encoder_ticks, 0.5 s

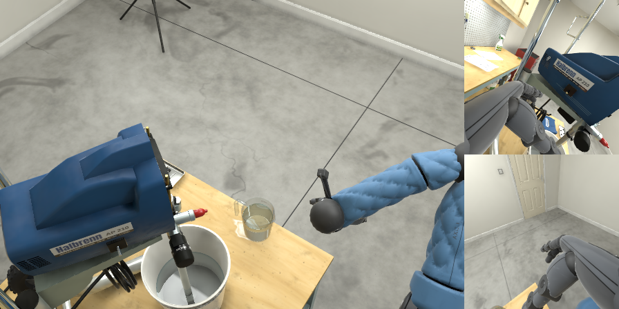R joints -5 127 16 138 -84 101 29, 333 -450 605, 51 -35 -79, -75 -63 -20, 92, tips 17 -13 122, 29 106 124, 6 86 123, -17 93 122. L joints 50 23 -30 133 25 -87 109, 511 59 653, 39 -84 -39, -90 -44 5, 96, tips 17 13 122, 29 -106 124, 6 -107 125, -18 -107 121. Torso joints 397. Camera 151 213 1649, 37 -49 -79, -82 -57 -3
1989,3496,2235,3619,1096,3200,2377,92,17,-13,122,29,106,124,6,86,123,-17,93,122,2614,2310,1701,3566,2336,1059,3286,96,17,13,122,29,-106,124,6,-107,125,-18,-107,121,397

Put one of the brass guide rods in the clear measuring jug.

1990,3495,2235,3619,1096,3200,2377,71,17,-13,122,29,105,123,6,43,76,-13,40,68,2614,2310,1701,3566,2336,1059,3286,96,17,13,122,29,-106,124,6,-107,125,-18,-107,121,397
